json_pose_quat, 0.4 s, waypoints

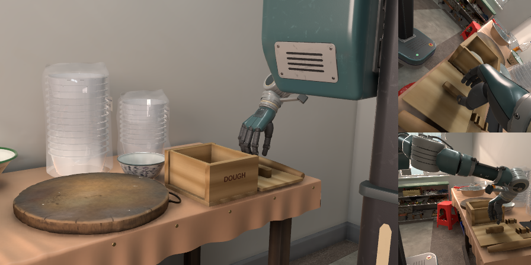R 482 -425 83, -1 0 -100, 0 100 0, 33, tips 15 23 124, 21 71 126, 4 72 125, -12 72 121, -27 74 109. Base. Camera -353 757 446, 66 -72 -21, -73 -68 2
{"arm": {"position": [0.482, -0.425, 0.083], "rotation": [0.003, -0.002, -1.000, 0.000], "gripper": 0.033, "thumb": [0.015, 0.023, 0.124], "index": [0.021, 0.071, 0.126], "middle": [0.004, 0.072, 0.125], "ring": [-0.012, 0.072, 0.121], "little": [-0.027, 0.074, 0.109]}, "base": [0.000, 0.000, 0.000]}

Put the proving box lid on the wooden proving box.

{"arm": {"position": [0.478, -0.425, 0.038], "rotation": [0.003, -0.001, -1.000, 0.000], "gripper": 0.032, "middle": [0.004, 0.071, 0.125], "ring": [-0.012, 0.071, 0.121], "little": [-0.027, 0.073, 0.109]}}
